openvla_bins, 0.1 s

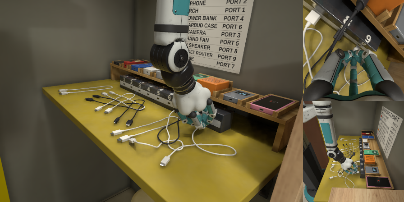R 152 59 632, 45 64 62, 44 45 -78, 6, tips 0 -11 147, 9 -3 146, 7 9 147, -6 9 147, -11 -5 146. Base. Camera 300, 5 -94 -34

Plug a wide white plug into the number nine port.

129 128 128 128 128 128 0 128 127 129 130 128 129 129 130 129 127 129 129 127 128 129 128 128 128
